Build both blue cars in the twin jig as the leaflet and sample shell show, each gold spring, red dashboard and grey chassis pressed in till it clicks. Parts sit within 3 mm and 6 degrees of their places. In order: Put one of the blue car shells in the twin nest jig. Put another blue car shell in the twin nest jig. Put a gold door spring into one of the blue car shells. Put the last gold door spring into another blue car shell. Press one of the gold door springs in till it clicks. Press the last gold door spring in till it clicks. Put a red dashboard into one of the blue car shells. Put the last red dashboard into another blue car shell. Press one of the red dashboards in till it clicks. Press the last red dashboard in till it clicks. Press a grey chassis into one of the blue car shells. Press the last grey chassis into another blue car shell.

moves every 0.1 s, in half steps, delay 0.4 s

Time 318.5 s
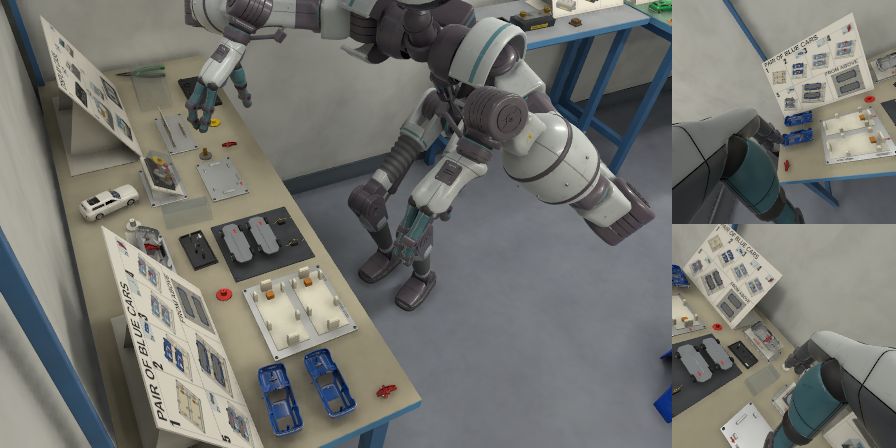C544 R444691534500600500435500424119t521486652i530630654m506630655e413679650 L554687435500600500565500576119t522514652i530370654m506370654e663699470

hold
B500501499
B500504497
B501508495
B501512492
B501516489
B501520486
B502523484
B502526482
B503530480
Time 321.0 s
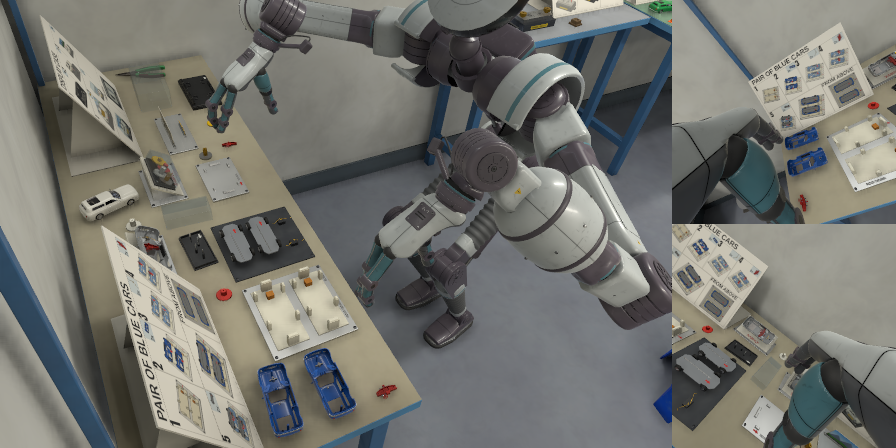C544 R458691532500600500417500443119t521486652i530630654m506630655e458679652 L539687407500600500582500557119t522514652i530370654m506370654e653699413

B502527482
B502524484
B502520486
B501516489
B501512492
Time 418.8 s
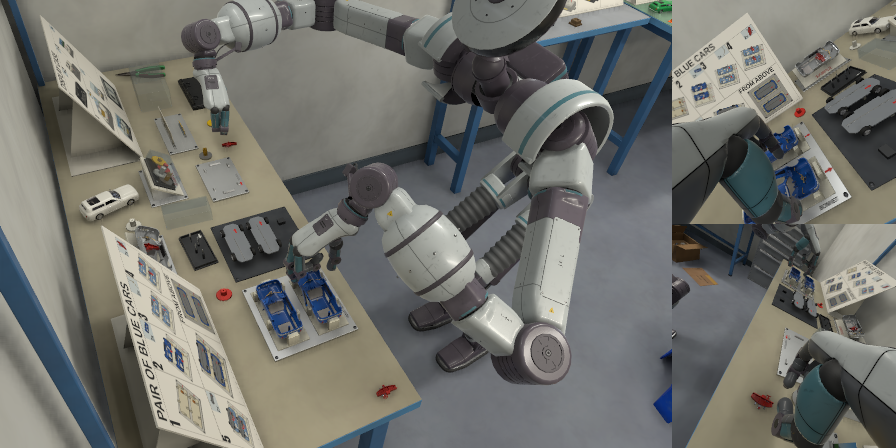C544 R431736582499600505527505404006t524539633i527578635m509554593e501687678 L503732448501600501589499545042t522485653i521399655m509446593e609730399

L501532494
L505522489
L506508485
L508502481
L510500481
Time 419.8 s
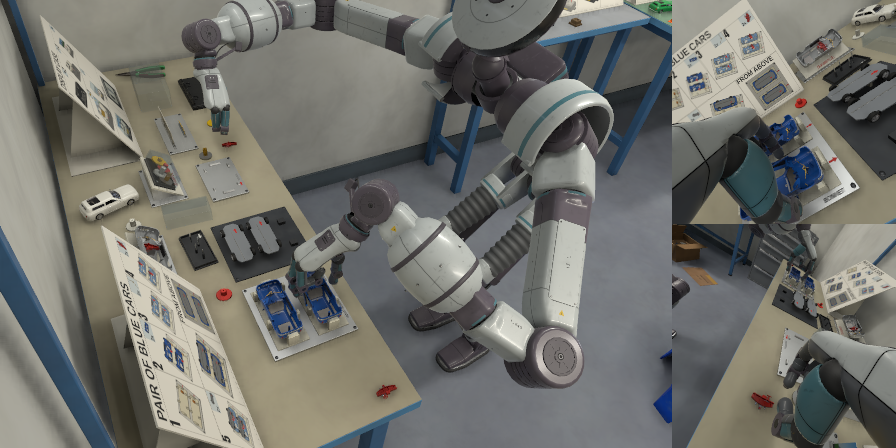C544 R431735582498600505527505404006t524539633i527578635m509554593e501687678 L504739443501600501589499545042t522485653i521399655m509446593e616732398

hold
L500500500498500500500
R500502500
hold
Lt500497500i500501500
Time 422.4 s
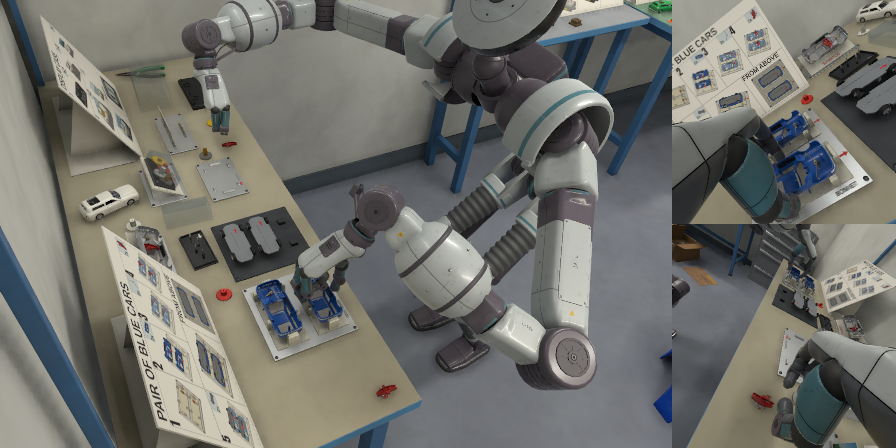C544 R431736582498600505527505404006t524539633i527578635m509554593e501687678 L506739439501600500589500545034t521480653i521406655m509446588e620730397

Li500497500m500500503
Lm500500503
Lm500500503
hold
hold
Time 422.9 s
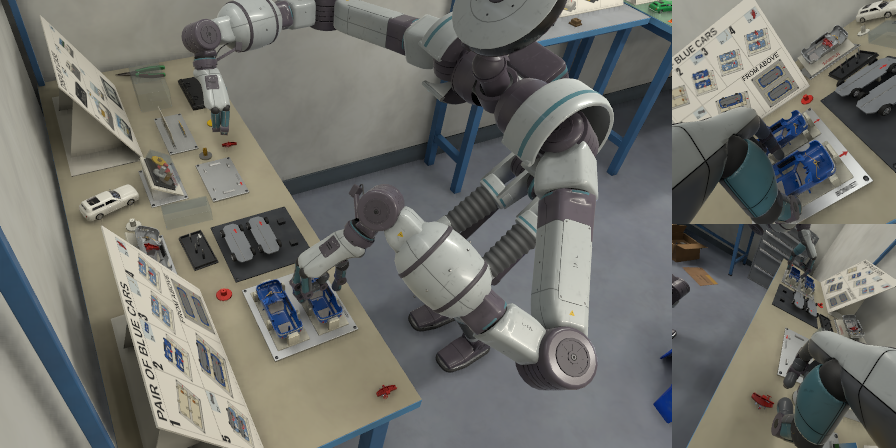C544 R431736582498600505527505404006t524539633i527578635m509554593e501687678 L506739439501600500589500545040t521484653i521402655m509446589e620730397

R500516500 L500486500
R500530500 L502468500
R500536500 L502444500
R498530500 L505430495
R498518500 L533432474
R500508500 L562446450e573454469
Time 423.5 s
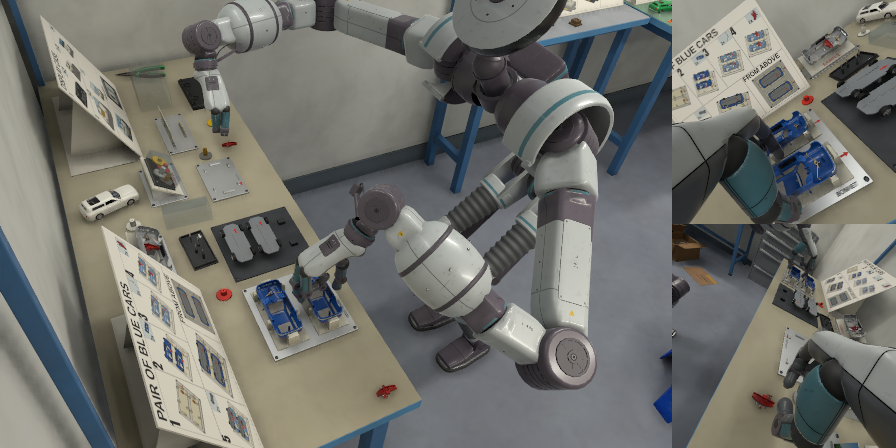C544 R431737582498600505527505404006t524539633i527578635m509554593e501687678 L506737439501600500589500545040t521484653i521401655m509446592e620730397

L586464431
L594476426502500500500
L594484428
L590486429
L583488435
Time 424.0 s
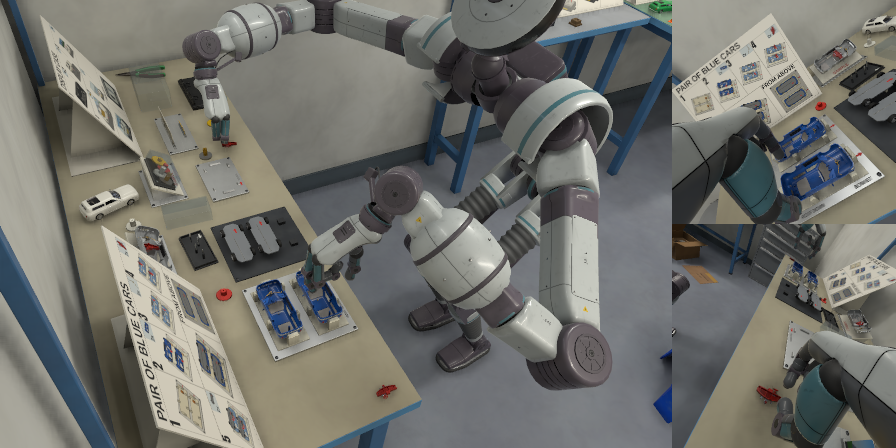C544 R430743582499600505527505404006t524539633i527578635m509554593e501689678 L515722433500600499589500545040t521484653i521401655m509446592e623722393

L574488443
L564488448
L557490453
L549490460
L546490464e589336535
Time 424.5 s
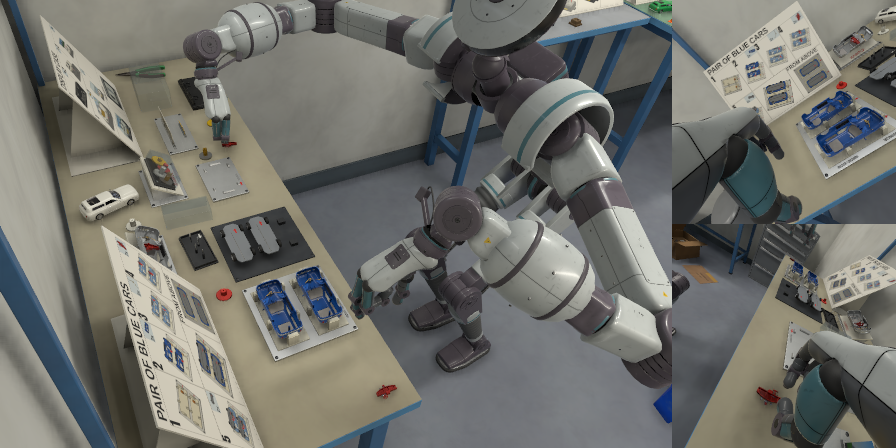C544 R431743582498600505527505404006t524539633i527578635m509554593e501689678 L537718415500600500590500544040t521484653i521401655m509446592e659705389

L550488462500500502500e578350547
L566488448e584368562
L583486435e590376578
L592484428e585390584
L594482426e574412582
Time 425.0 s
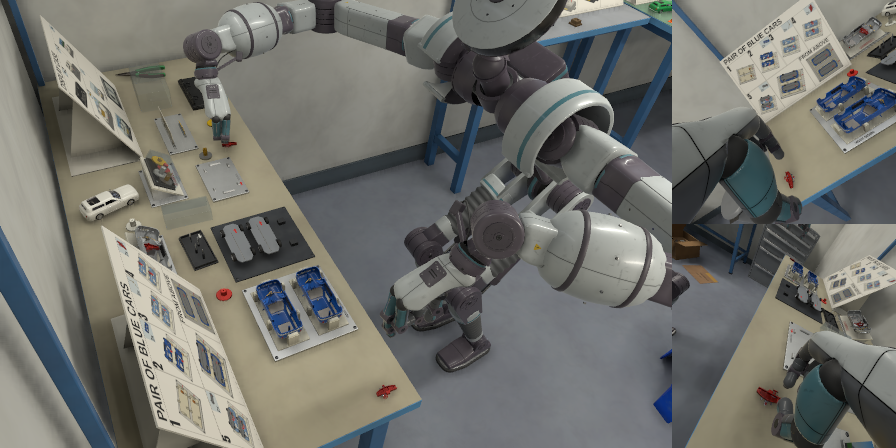C544 R431743582498600505527505404006t524539633i527578635m509554593e502689678 L551716404501600500590499544040t521484653i521401655m509446592e686672394

L594484426e561438573
L592486426e556460566
L586488431e549478554
L577488440
L559490455
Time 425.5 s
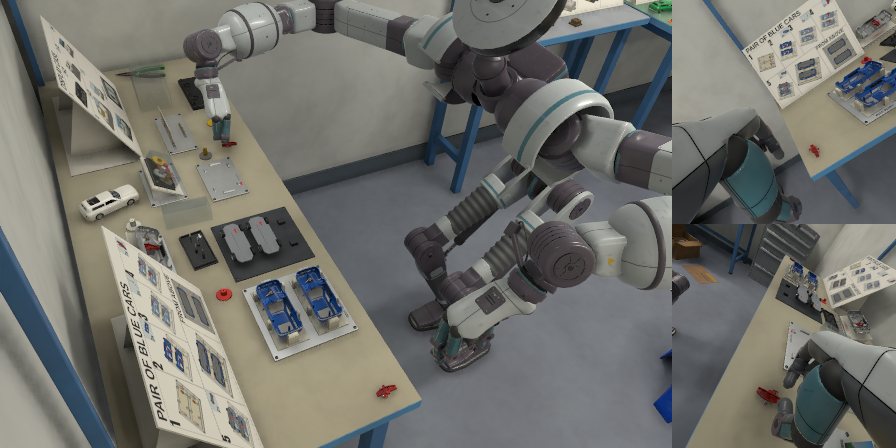C544 R431743582498600505527505404006t524539633i527578635m509554593e501689678 L572712387500600500590500544040t521484653i521401655m509446592e707642412

L539494469
L518498486
hold
R500500500 L500500500
hold
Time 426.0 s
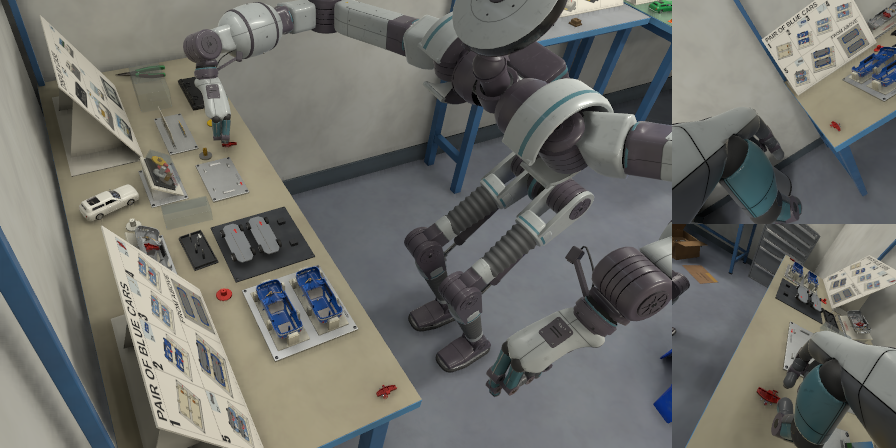C544 R431743582498600505527505404006t524539633i527578635m509554593e501689678 L591709373500600500590500544040t521484653i521401655m509446592e719636426

R504502501
R515508504
R527518507
R529524507
R523528505
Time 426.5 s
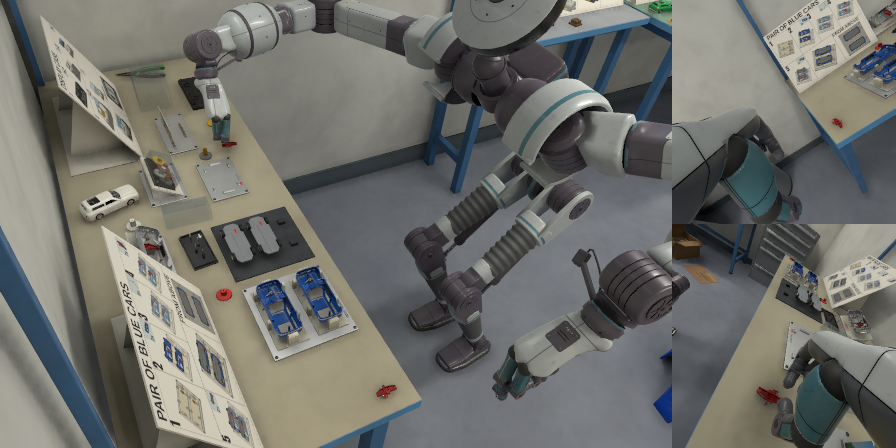C544 R431743582498600505527505404006t524539633i527578635m509554593e501689678 L593709371500600500590500544040t521484653i521401655m509446592e719636427

R512526503
R502522502
R500512500
hold
hold
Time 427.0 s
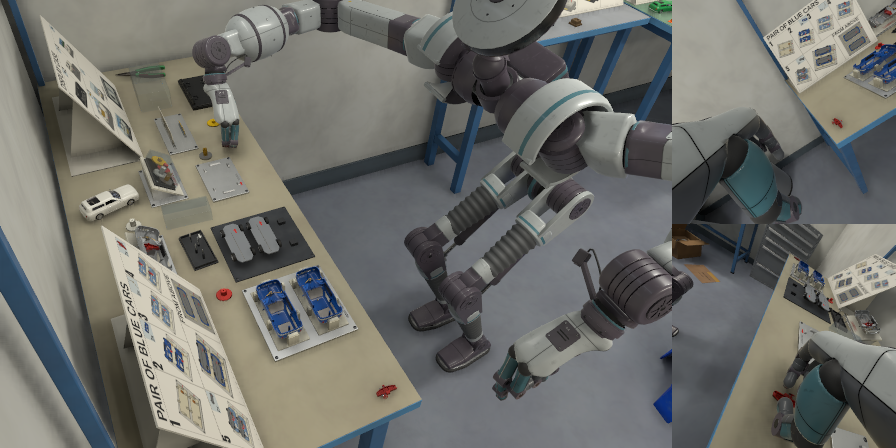C544 R436748583498600505527505404006t524539633i527578635m509554593e505689682 L593709371500600500590500544040t521484653i521401655m509446592e719636427

R500500500
Rt500504500i500496500
Rt500505500i500495500
hold
Rt500503500i501495500
Rt500502500i501495500
Rt500502500
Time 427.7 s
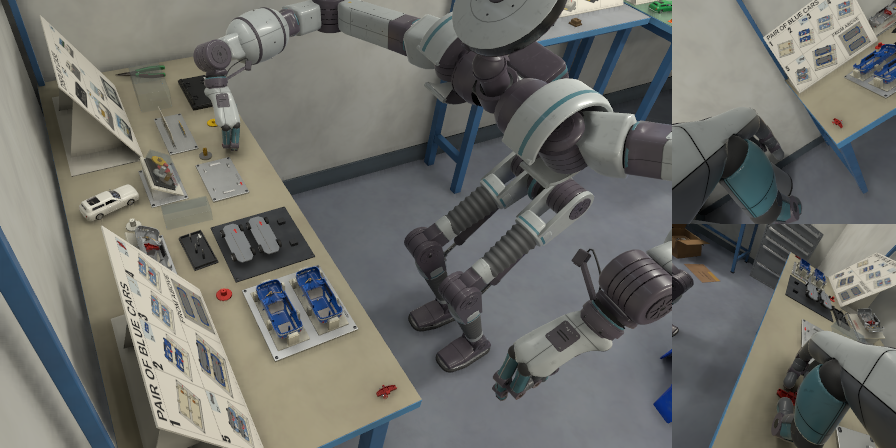C544 R437750583498600505527505404005t524540633i527577635m509554593e505690682 L593709371500600500590500544040t521484653i521401655m509446592e719636427

Rt500500499i500499499
Rt500502498i500499498m500500497
Rm500499496
Rt500503499i500497499
Rm500500496
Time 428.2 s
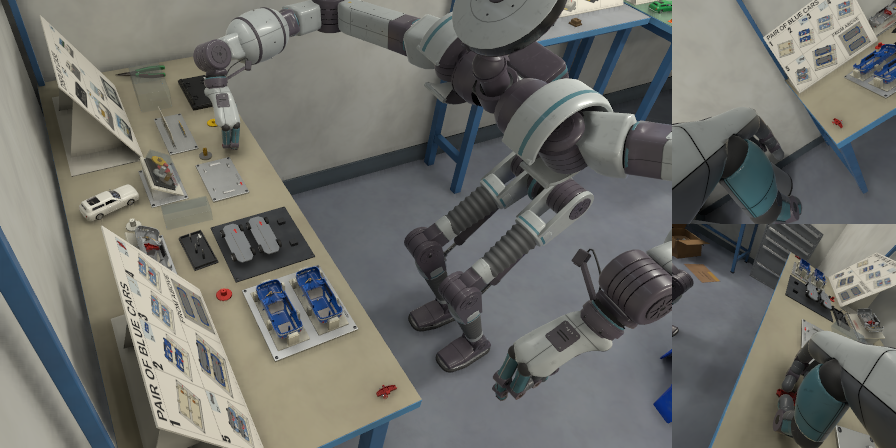C544 R436750583498600505527505404000t524544634i527571636m509554593e505690682 L593709371500600500590500544040t521484653i521401655m509446592e719636427

Rm500500496
Rm500500496
R500492500m500500497
R500478500
R500452500m500501498
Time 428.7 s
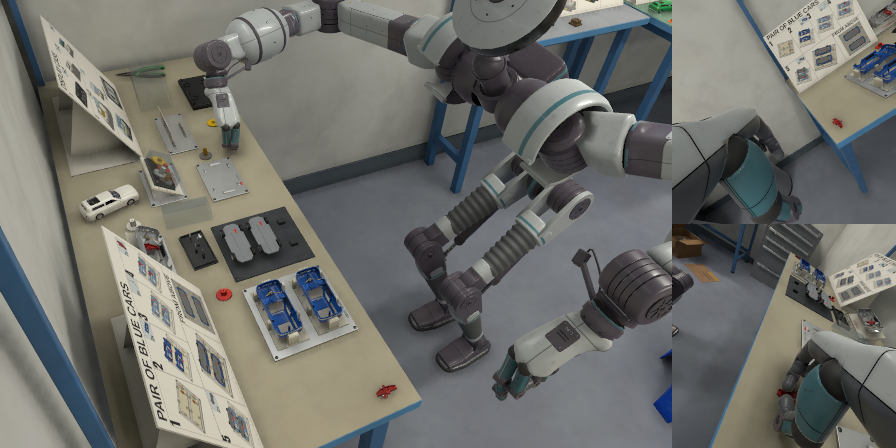C544 R436750583498600505527505404000t524544633i527571635m509553589e505690682 L593709371500600500590500544040t521484653i521401655m509446592e719636427

R500430500e498480500
R503412490e491478493
R509404473e484480486
R519424443502498498500e470488469
R528460412502496498500e460498456
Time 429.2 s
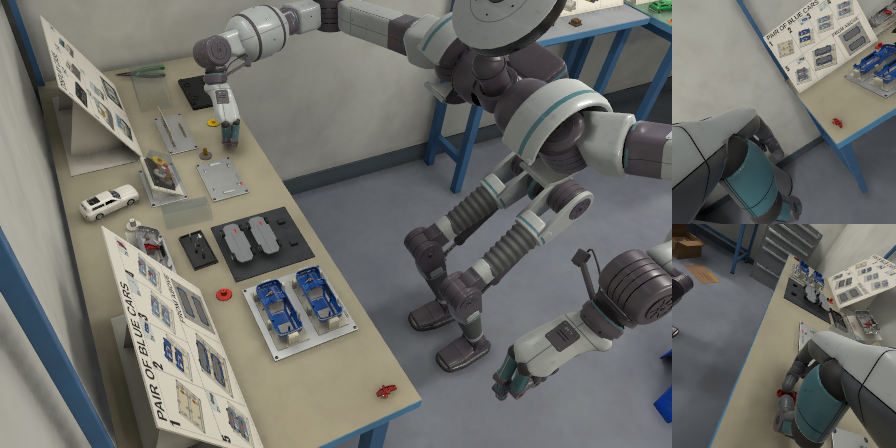C544 R436746583498600505527505404000t524544633i527571635m509554584e505689682 L593709371500600500590500544040t521484653i521401655m509446592e719636427

R533490391e455506447
R535500387502496500500e455510443
R537500389e454512437
R539500388500496500500e456508437
R536500387500496500500e455504431
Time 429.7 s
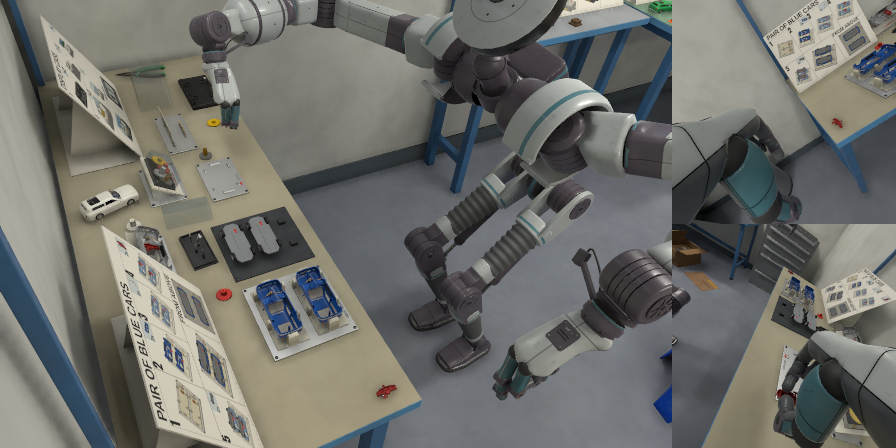C544 R440726573499600505528505404000t524544633i527571635m509555583e500685677 L593709371500600500590500544040t521484653i521401655m509446592e719636427

R536500387500496502500
R536500387500496502500
R537500389500496500500
R537500389498496500500e464504418
R537500389498496500500e465498414
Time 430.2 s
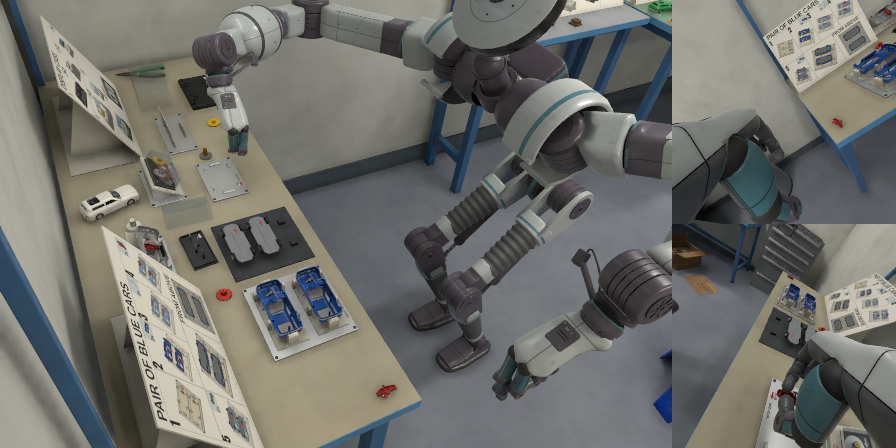C544 R449726544499600507531507405000t524544633i527571635m509555583e488687661 L593709371501600500590499544040t521484653i521401655m509446592e719636426

R537500389500496502500e469500411
R537498389e470498401
R536500387500496500500e476500402
R537500389e480500400
R537500389500496500500e483496397
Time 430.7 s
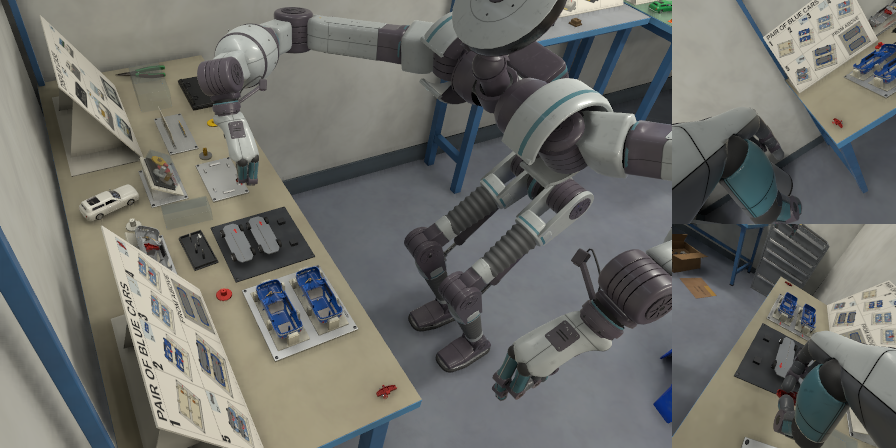C544 R458727515499600508534508406000t524544633i527571635m509555583e478688639 L593709371501600500590499544040t521484653i521401655m509446592e719636426

R537500389500496502500e487494395
R536500387t502504499e493496394
R536498387498496502500e499496393
R537500389e505498391
R537500389500496502500e509494392
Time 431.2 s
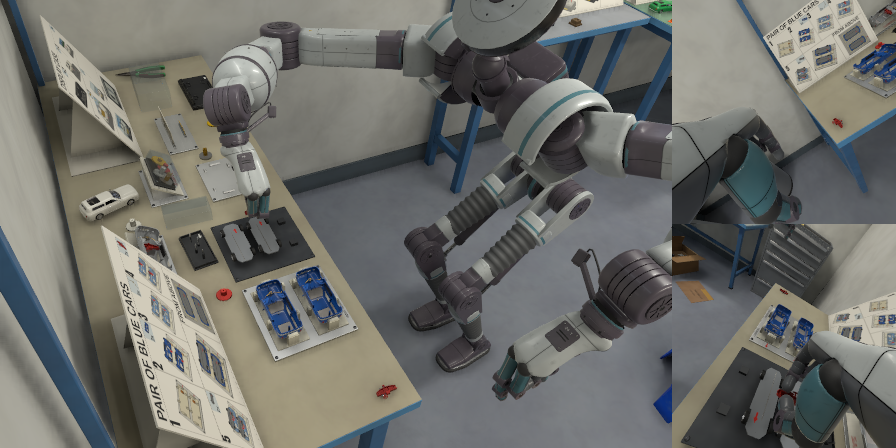C544 R467726486499600509537509408000t524544633i527571635m509555583e471688613 L593709371501600500590499544040t521484653i521401655m509446592e719636426

R537502389e515494389
R535502389500496502500e519490393
R531516404
R523542427498498500500
R515556456498498500500
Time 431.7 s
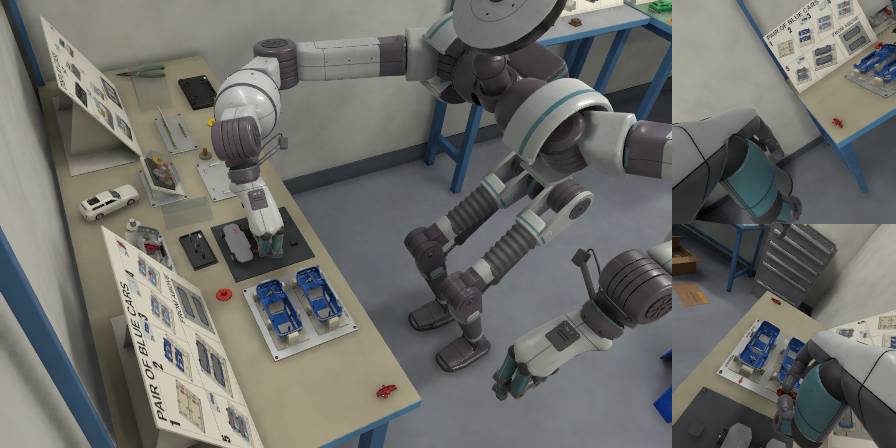C544 R477726457498599510540510409000t525544634i527571636m509555583e471687584 L593709371501600500590499544040t521484653i521401655m509446592e719636426

R504552483
R498532498
R498514502
hold
hold
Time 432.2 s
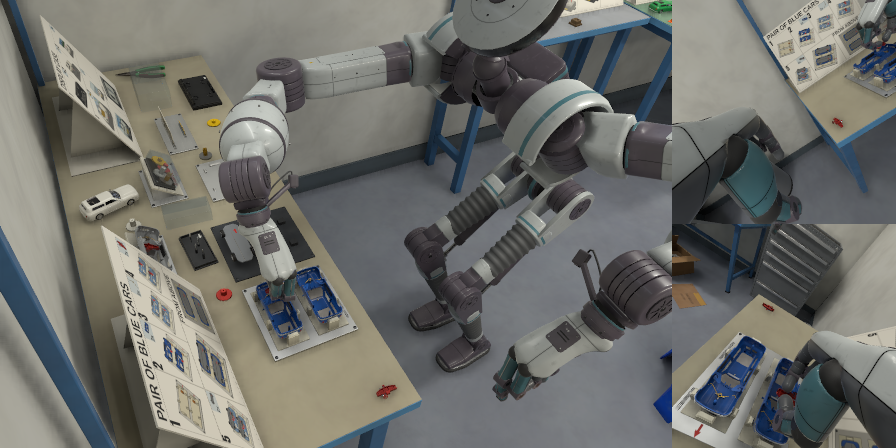C544 R484733435498599511543511410000t525544634i527571636m509555583e476689562 L593709371501600500590500544040t521484653i521401655m509446592e719636427

R500502500
R500510500
R502516498500500502500
R502516498
R502514498e500500502
